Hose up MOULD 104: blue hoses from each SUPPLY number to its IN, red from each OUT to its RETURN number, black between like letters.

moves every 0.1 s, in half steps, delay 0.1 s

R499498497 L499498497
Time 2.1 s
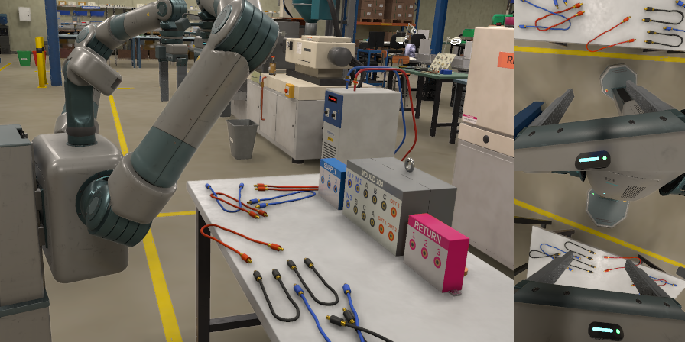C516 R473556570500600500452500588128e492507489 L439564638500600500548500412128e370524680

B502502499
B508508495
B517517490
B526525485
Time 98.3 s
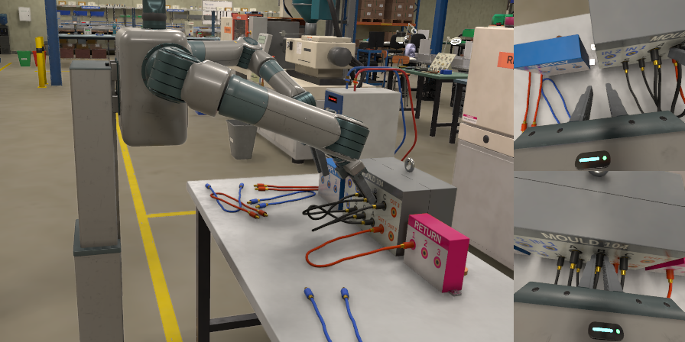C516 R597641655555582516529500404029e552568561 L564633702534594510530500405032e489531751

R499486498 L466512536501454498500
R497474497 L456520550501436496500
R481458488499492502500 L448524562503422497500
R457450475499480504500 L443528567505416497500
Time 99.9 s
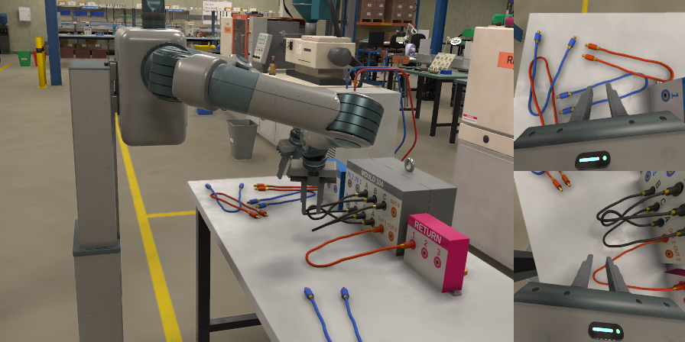C516 R539640616501594534600499501032e548547514 L529650746474589537581500559032e479550757

R456508472493472502500 L439528572503412503500
R479504487 L440528570503412503500
L442526570503414505500
R497500497500498500500 L446524563503420505500
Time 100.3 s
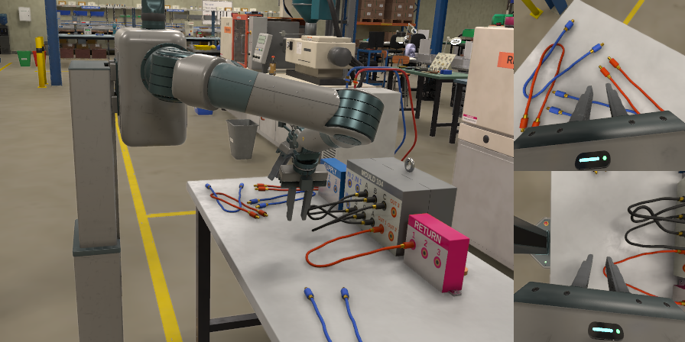C516 R532641612494595530598500518032e548546513 L518656758456588519539500592032e473555760

L456518552501436504500
L466512536501454502500
L482506518502474501500
L492500506
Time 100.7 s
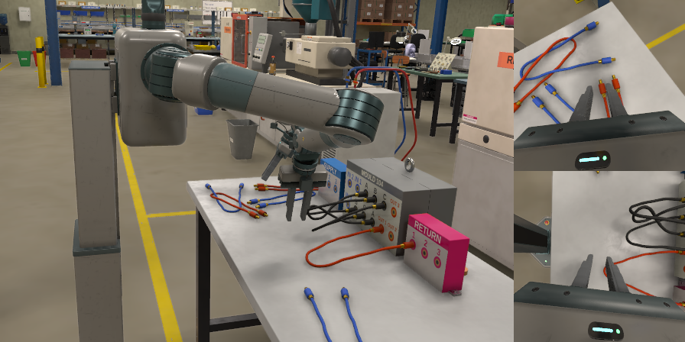C516 R532641612494595530598500519032e548546513 L511659767450586501503501600032e470559761

hold
hold
hold
L496512499500500500500
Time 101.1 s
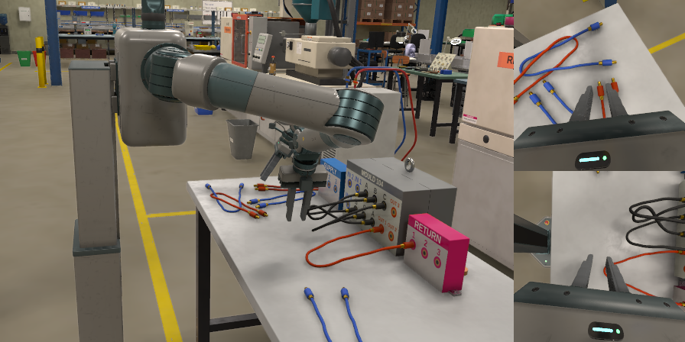C516 R532642611494595530598500519032e548546513 L511659768450587500500500600032e470559761

L496530501500498500500
L494548498500496500500
L496556499
L499550498
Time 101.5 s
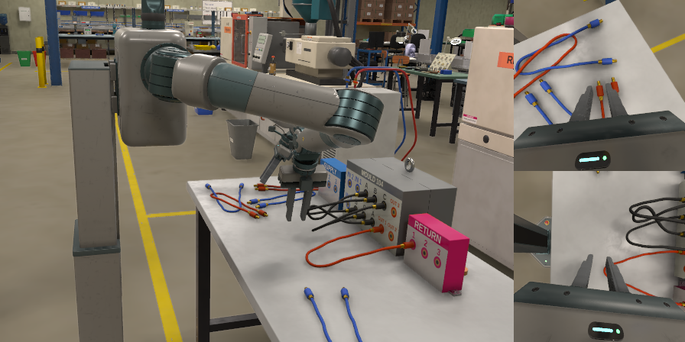C516 R532641611494595530598500519032e548546513 L510666768450586499499500600032e472563759

L496540499
L499522498
hold
hold
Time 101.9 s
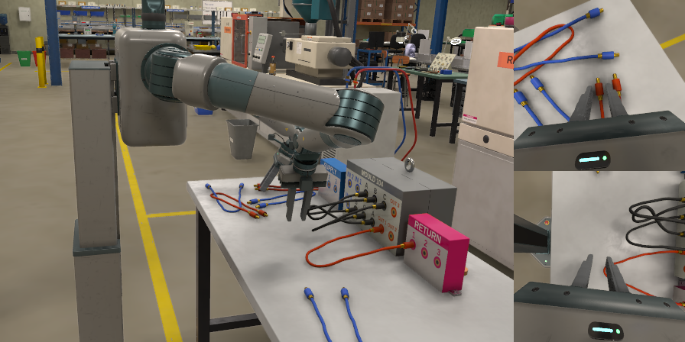C516 R532642611494595530598500519032e548546513 L510672768450586499498500600032e473567757

hold
L499498498500500500468
hold
hold
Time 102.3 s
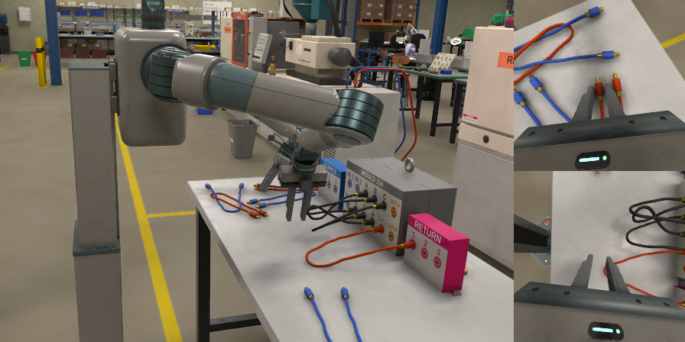C516 R532642611494595530598500519032e548546513 L510672768450586499499500600017e473567756

hold
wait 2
L498486499
L498472499
L498444501
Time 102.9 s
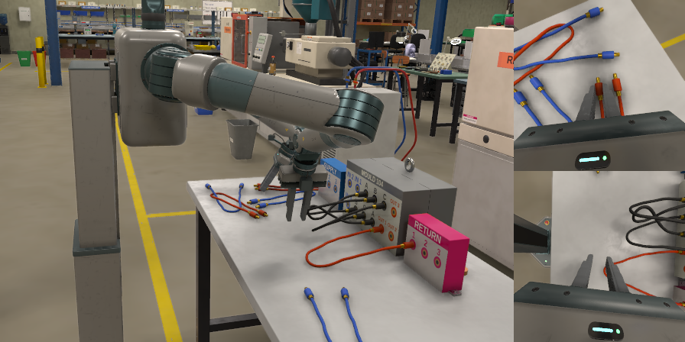C516 R532642611494595530598500519032e548546513 L511670768450586499499500600017e473566757

L497420503
L496388505500502500500e483432530
L497366510500504500500
L496350513499512502500
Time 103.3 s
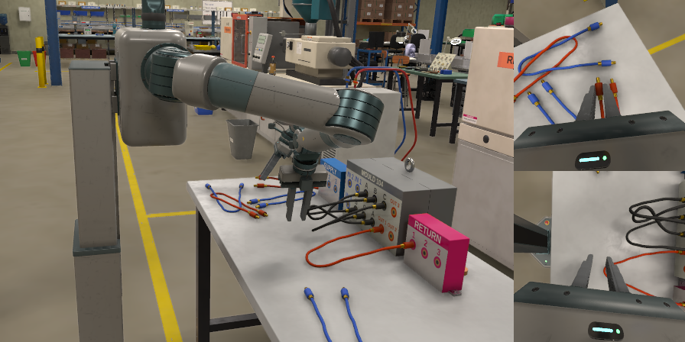C516 R532641612494595530598500519032e548546513 L510650769450587501501499600017e468555763

L495344517499520502500
L494342519499534502500
L496340520499544502500
L496340520499552502500
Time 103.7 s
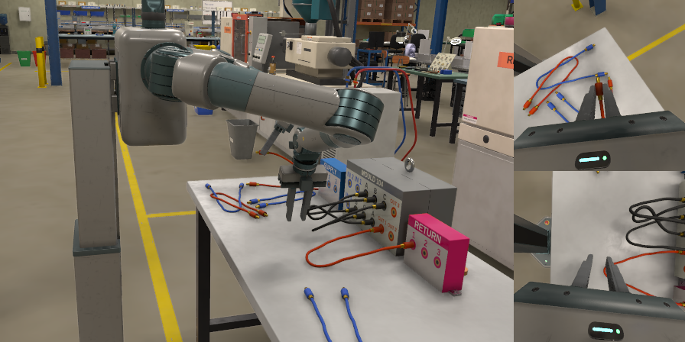C516 R532642612494595530598500519032e548546513 L510627773451587509518500598017e462541769

L496340520499556502500
L494342519500560500500e471424512
L496342520500560500500e466424511
L494342519500560500500
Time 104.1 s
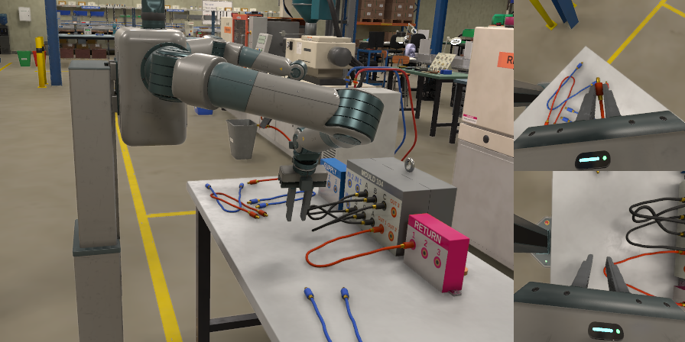C516 R532642612494595530598500519032e548546513 L510596777459587527554500584017e455527772

L496342522499560502500
L496342520501560502500e463436504
L496342520502560501500e463424499
L496342520502560501500e455418497
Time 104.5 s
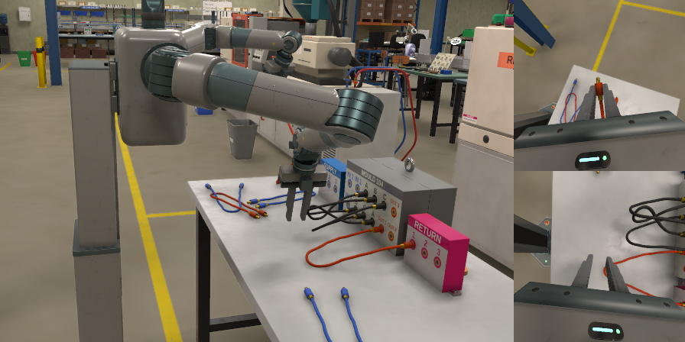C516 R532642612494595530598500519032e548546513 L509573780469587539578500563017e447516773

L495342517500560500500e452416494
L497342512499562502500e455422491
L502344501500566500500e455428489
L510354480500572500500e459424484
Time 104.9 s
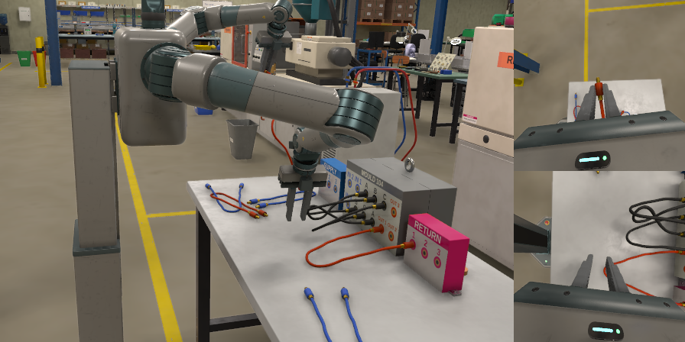C516 R532641612494595530598500519032e548546513 L509546783485587548596500529017e438502772

L519370456500574500500e461416476
L530394421502576501500e469414470
L538420394502576501500e484428470
L544448371500572500500e503448476
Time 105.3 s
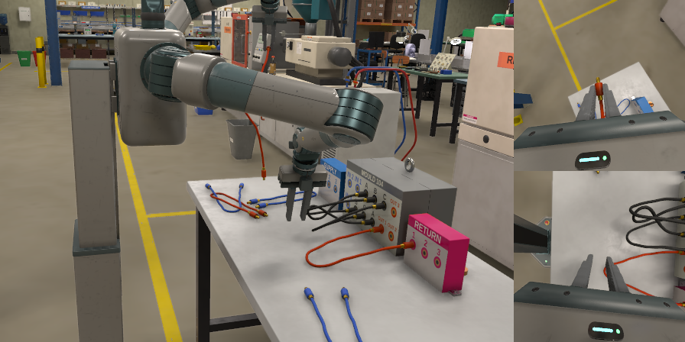C516 R532641611494595530598500519032e548546513 L515525770511586550598500479017e431488768

L550472360498568499500e521464479
L552488353500564500500e533470479
L555496349501562498500e540472476
L553498349503562497500e545474476
